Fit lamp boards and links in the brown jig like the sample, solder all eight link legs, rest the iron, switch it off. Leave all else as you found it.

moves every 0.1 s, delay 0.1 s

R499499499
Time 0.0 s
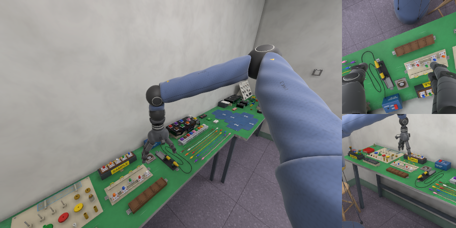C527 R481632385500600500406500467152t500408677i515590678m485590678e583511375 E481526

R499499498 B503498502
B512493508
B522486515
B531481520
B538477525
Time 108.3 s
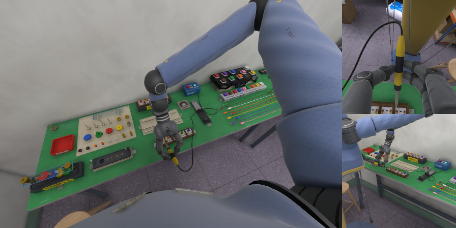C552 R498653305521582446407500463014t500481676i515518677m485518677e573529376 E495552

R498500500
hold
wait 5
R499499498
hold
hold
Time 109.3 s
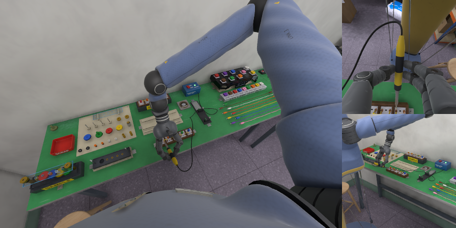C552 R497653305521582446407500464014t500481676i515518677m485518677e573530376 E495552

R500499499
hold
R499500499
R498502501
R497504502
R497504502
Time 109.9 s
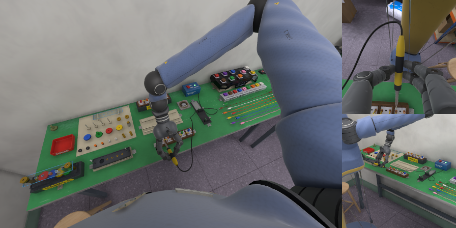C552 R497654305521582446407500464014t500481676i515518677m485518677e573531376 E495552

R497503502
R498502502
R499502501
R499501500
R499501500
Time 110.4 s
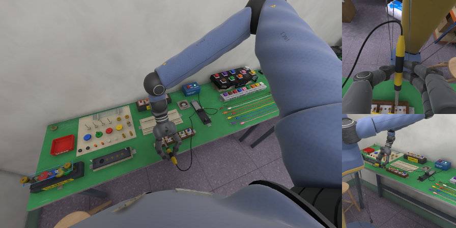C552 R496656307521582446407500464014t500481676i515518677m485518677e572532377 E495552

hold
hold
hold
hold
hold
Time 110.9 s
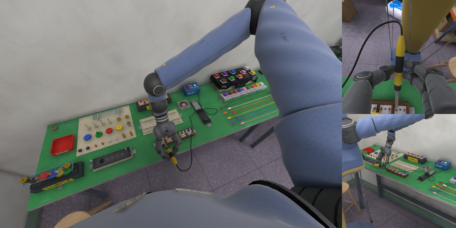C552 R496657307521582447407500464014t500481676i515518677m485518677e572532377 E495552

hold
hold
hold
hold
hold
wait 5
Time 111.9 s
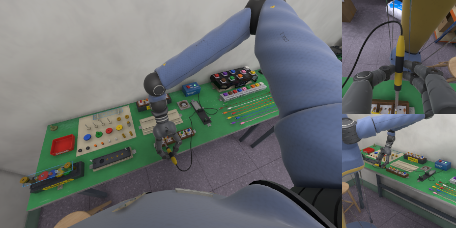C552 R496657307521582447407500464014t500481676i515518677m485518677e572532377 E495552

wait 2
R499496497
R500494496
R503494496
R506495497
R509497500
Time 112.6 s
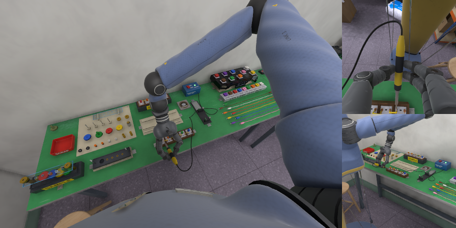C552 R497655306521582447407500464014t500481676i515518677m485518677e573532376 E495552

R510498502e510496497
R507499503e508496498
R502500503e504498499
R499501503
R498502502
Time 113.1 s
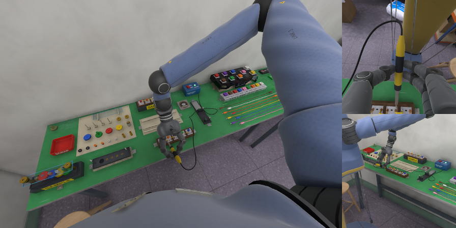C552 R501655308521582446407500464014t500481676i515518677m485518677e577530375 E495552

R498502501
R499502500
R499501500
R499501499501501500500
hold
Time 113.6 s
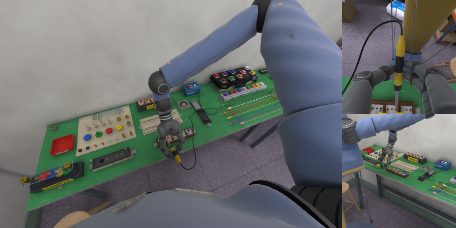C552 R501656309521582447407500464014t500481676i515518677m485518677e576530376 E495552

hold
hold
hold
hold
hold
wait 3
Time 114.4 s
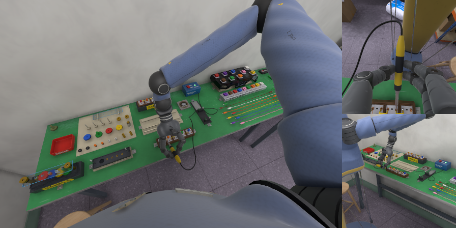C552 R501656309520582447407500464014t500481676i515518677m485518677e577531376 E495552

hold
hold
hold
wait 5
R500496498499499499500
R501494497
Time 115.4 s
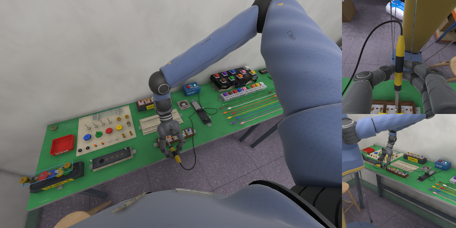C552 R501656309520582447407500464014t500481676i515518677m485518677e577531376 E495552

R504494497
R508495498
R512497501
R512498504
R509499504
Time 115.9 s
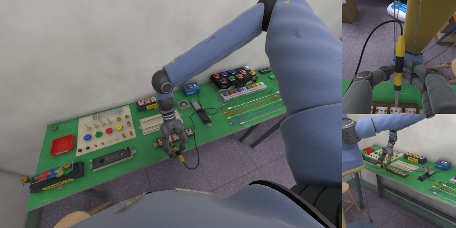C552 R505654309521582446407500463014t500481676i515518677m485518677e580529375 E495552

R504500503
R500501503
R498502503
R498502501
R499502500
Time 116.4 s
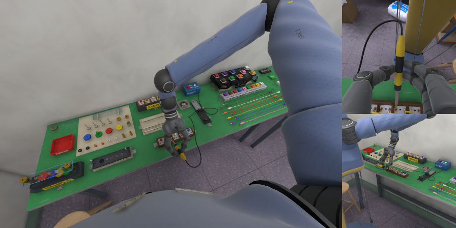C552 R507655311521582446407500463014t500481676i515518677m485518677e582529374 E495552

R499501500
R499501499
Re499498500
hold
hold
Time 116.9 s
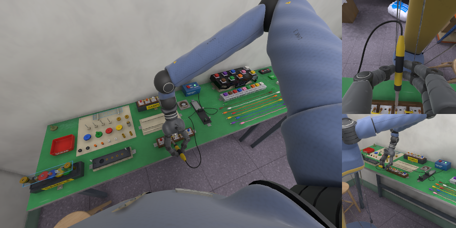C552 R507657311521582446407500463014t500481676i515518677m485518677e581530375 E495552

hold
hold
hold
hold
hold
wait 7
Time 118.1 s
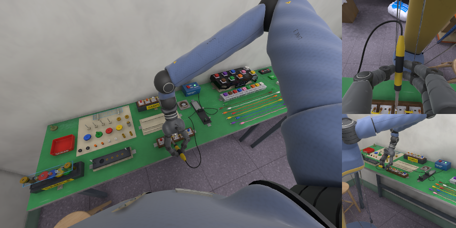C552 R507657311521582446407500463014t500481676i515518677m485518677e581529375 E495552

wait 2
R500493495
R502487491
R505479491501500501500
R507474495
R509479507
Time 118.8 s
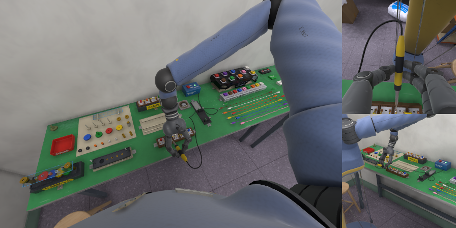C552 R508652309521582447407500463014t500481676i515518677m485518677e584526373 E495552

R509489523e513484493
R511496537e510486493
R514499547e511487493
R516500550
R517500552
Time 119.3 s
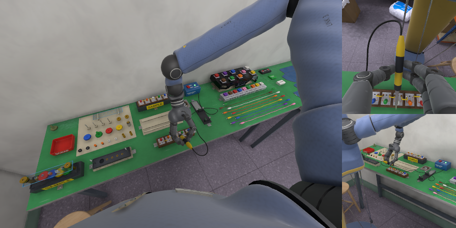C552 R515646324520582447407499464014t500481676i515518677m485518677e592517369 E495552

R517500553
R516501552e494490499
R516501553501499499500
R516500552
R516500552
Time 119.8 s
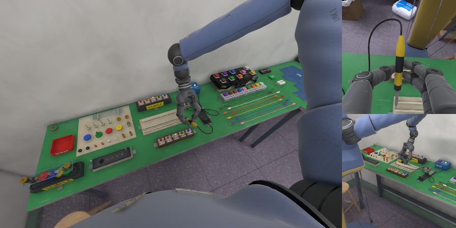C552 R524647353520582446407499464014t500481676i515518677m485518677e593513368 E495552

R515501551e481497504
R511507547e477501506
R506513541e475510509
R500520531e476516510
R495523520
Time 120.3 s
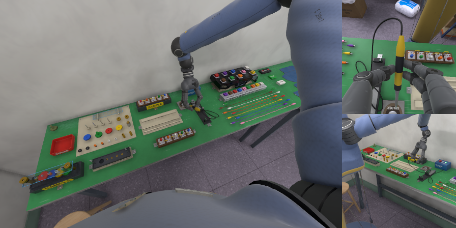C552 R531650380520582446407499464014t500481676i515518677m485518677e584513370 E495552

R494519510
R497513504
R499507501
R499503499
hold
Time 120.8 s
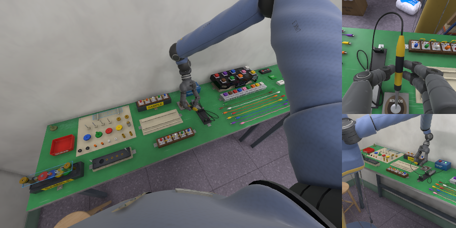C553 R530659386521582446407500463014t500481676i515518677m485518677e578520373 E495552

hold
hold
hold
hold
hold
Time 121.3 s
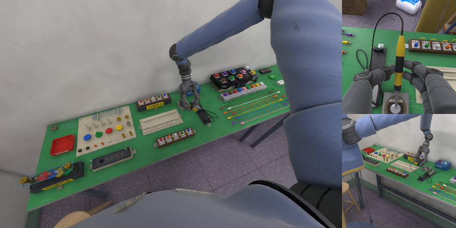C552 R530659386521582447407500463014t500481676i515518677m485518677e578520373 E495552

hold
hold
hold
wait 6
R500491497
R501482494
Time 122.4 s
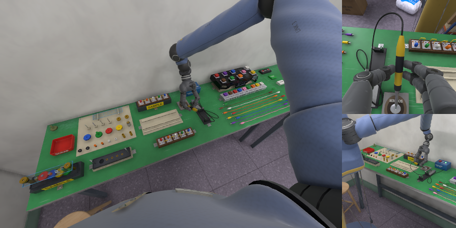C552 R530659386521582447407500463014t500481676i515518677m485518677e578520373 E495552

R504474485
R505470474e518481491
R501476462e520484491
R495484454e519493493
R490492449e518500495
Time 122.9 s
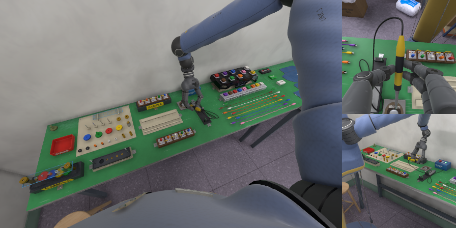C552 R531648375521583448407500463014t500481676i515518677m485518677e587511368 E495552

R486496447e513507498
R485498446e512508499
R485499445e509509500
R485499445e507511501
R485499445e505512502
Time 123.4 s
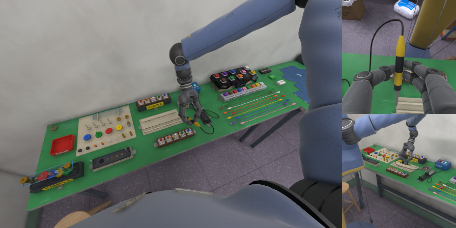C552 R525646347522583448407501463014t500481676i515518677m485518677e595512367 E495552

R486499446e502513503
R486499447e499513504
R486499450e498514505
R487501455e494514505
R487506469
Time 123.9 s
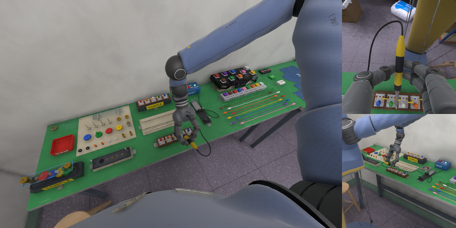C552 R519646321522583448407501463014t500481676i515518677m485518677e594518369 E495552

R487512483
R488515496
R491515503
R494510503
R497504501
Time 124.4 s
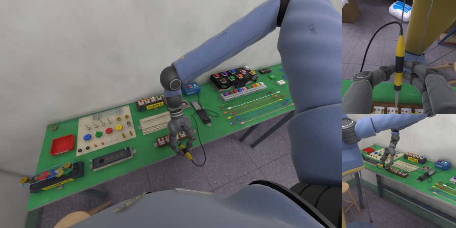C552 R513653311521582447407500463014t500481676i515518677m485518677e588526372 E495552

hold
hold
hold
hold
hold
R497501501
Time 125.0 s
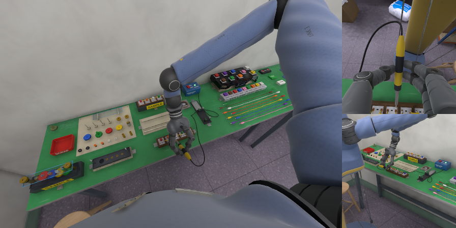C552 R512654311521582447407500463014t500481676i515518677m485518677e587527373 E495552

R496503503
R497504502
R498503501500501500500
R499501500
R500501500
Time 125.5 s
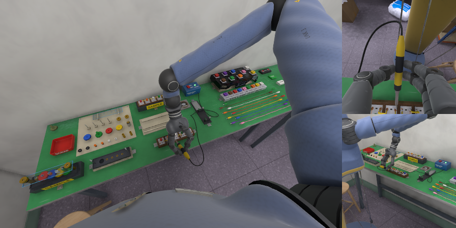C552 R511656313521582447407500464014t500481676i515518677m485518677e587528373 E495552

hold
R499499499
hold
hold
hold
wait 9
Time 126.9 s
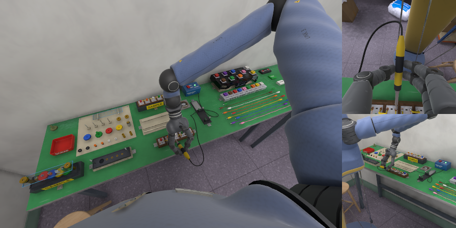C552 R511656313520582447407500464014t500481676i515518677m485518677e587529373 E495552

hold
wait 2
R499496498500500499500
R501494496500499499500
R504494496
R508495498e509494497
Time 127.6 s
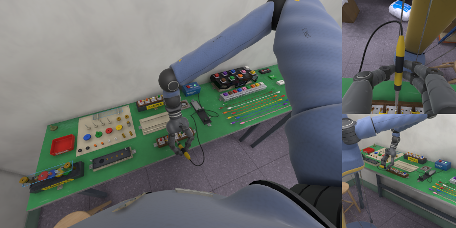C552 R512655312522582447407500463014t500481676i515518677m485518677e586528373 E495552

R511497501e511494496
R512498503
R509499504
R504500504
R500501503
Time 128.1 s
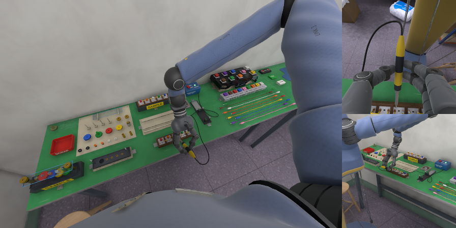C552 R517654314521582447407500463014t500481676i515518677m485518677e591526371 E495552

R498501502
R498501501
R499502500
R499502500
R499501500
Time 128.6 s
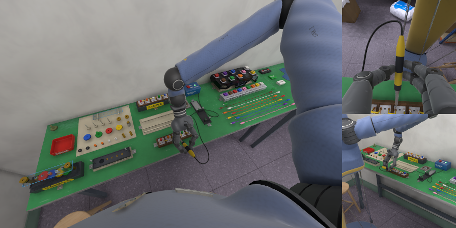C552 R517656315522582447407500463014t500481676i515518677m485518677e591526372 E495552

hold
hold
hold
hold
hold
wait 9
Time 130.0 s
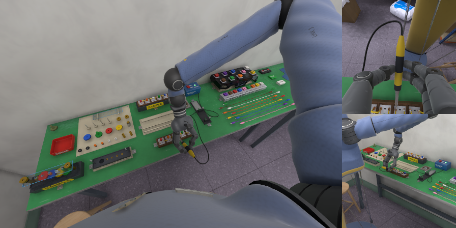C552 R517656315522582447407500463014t500481676i515518677m485518677e591527372 E495552

hold
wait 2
R500497497
R501494496499501500500
R504494496
R507495497
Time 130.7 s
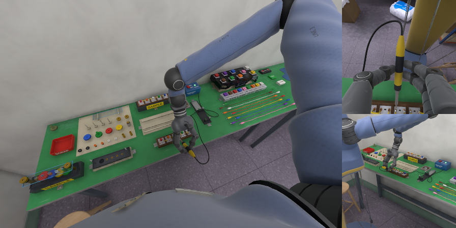C552 R518655314521582446407500463014t500481676i515518677m485518677e592526371 E495552

R509497500
R509498502
R506499503
R503500503
R500501503
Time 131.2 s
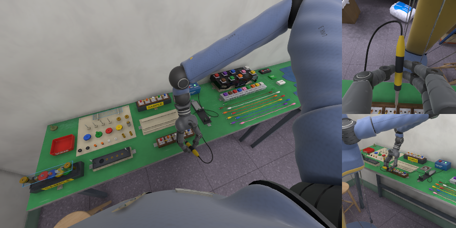C552 R522654315521581446407500464014t500481676i515518677m485518677e597525370 E495552

R498501502
R498501501501500500500
R498502500
R499502500
R499501500
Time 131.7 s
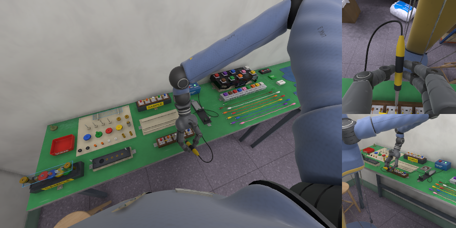C552 R522656317521582446407500464014t500481676i515518677m485518677e597526370 E495552

hold
hold
hold
hold
hold
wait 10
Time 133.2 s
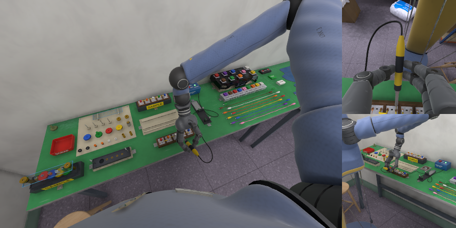C552 R522656317521582447407500464014t500481676i515518677m485518677e597527370 E495552

hold
hold
R500494495e502494499
R502488492
R504480491
R506475493
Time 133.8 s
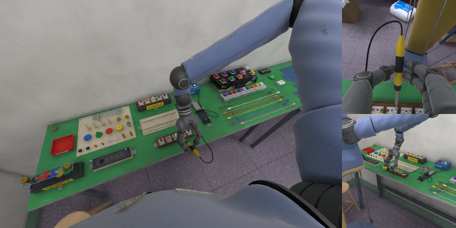C552 R523654315521582447407500464014t500481676i515518677m485518677e597525369 E495552

R505479504
R504487517
R504494532e502490496
R504499544e498488497
R505500548
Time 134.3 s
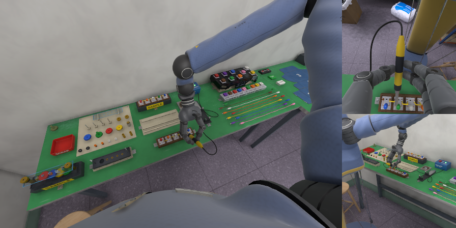C552 R526646325521582446407500464014t500481676i515518677m485518677e602517366 E495552

R505500550
R506500551e489493502
R505501551e486492503
R505501551e483495504
R505501550e481497505
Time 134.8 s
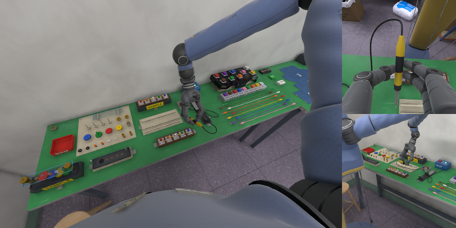C552 R529646353520581446407499464014t500481676i515518677m485518677e597512366 E495552

R505501550e478498506
R505502549e476500507
R501509543
R497517535
R495522524
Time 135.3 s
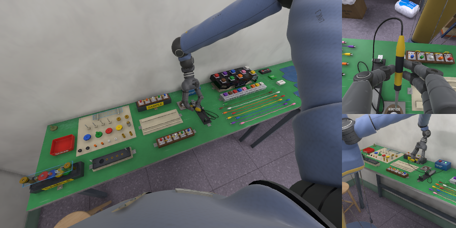C552 R531650379520581445407499464014t500481676i515518677m485518677e586512369 E495552

R494521515
R495516507501499500500
R497510502
R499506500
R499503499
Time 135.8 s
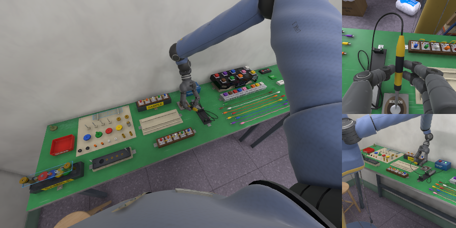C553 R530659385521581446407499463014t500481676i515518677m485518677e579520373 E495552

hold
hold
hold
hold
hold
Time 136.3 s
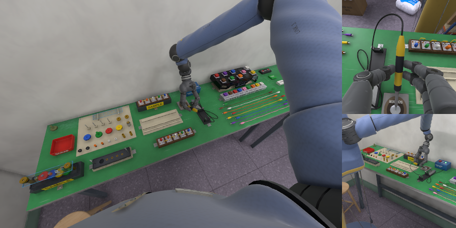C552 R530660386521582446407500463014t500481676i515518677m485517677e579521373 E495552

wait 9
Ri500484494m500486495
hold
hold
R500492498
R501483495e500488497
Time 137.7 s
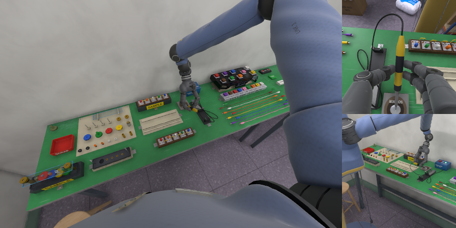C552 R530660386521582446407500463014t500481676i515518677m485518677e579521373 E495552

R503475487
R506472477
R506475466
R504482457
R501490451e525496492
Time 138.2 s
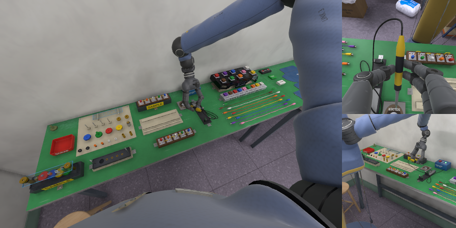C552 R532648374521582447407500463014t500481676i515518677m485518677e588512369 E495552

R499495449e521501494
R498498448e520505495
R498499447e520507495
R498498447e518508496
R498498447e517508496
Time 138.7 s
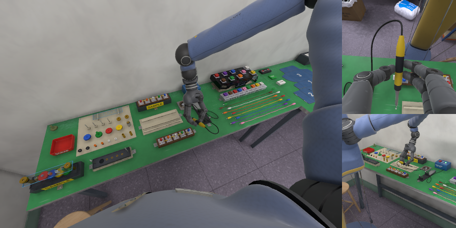C552 R533646346521582447407500463014t500481676i515518677m485518677e600512365 E495552

R498499447e514509497
R498499449e512510498
R498499455e509509499
R497501463
R494507477
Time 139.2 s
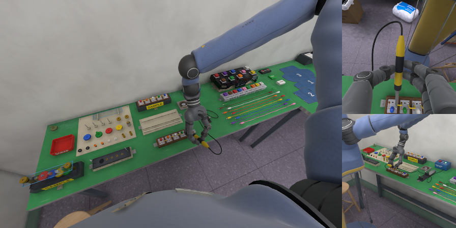C552 R532646320521582447407500463014t500481676i515518677m485518677e606515364 E495552

R492514490
R492516499
R493513503
R495507502
R498503501
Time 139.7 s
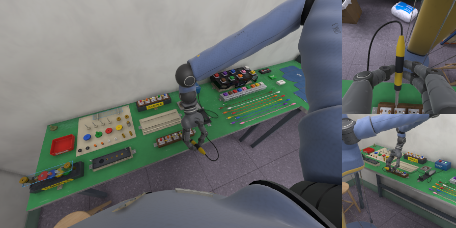C552 R529653317521582446407500463014t500481676i515518677m485518677e603522367 E495552

R499500500
hold
hold
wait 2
R498500501
R498502504
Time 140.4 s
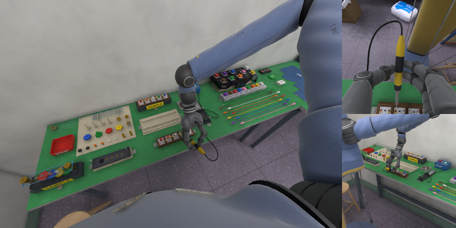C552 R529654318521582446407500463014t500481676i515518677m485518677e603523367 E495552

R498503503
R498502501
R499502500501500500500
R499501499
R499500499
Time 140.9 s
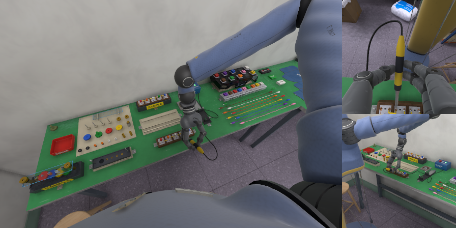C552 R528656319521582447407500463014t500481676i515518677m485518677e602524368 E495552

hold
hold
hold
hold
hold
hold
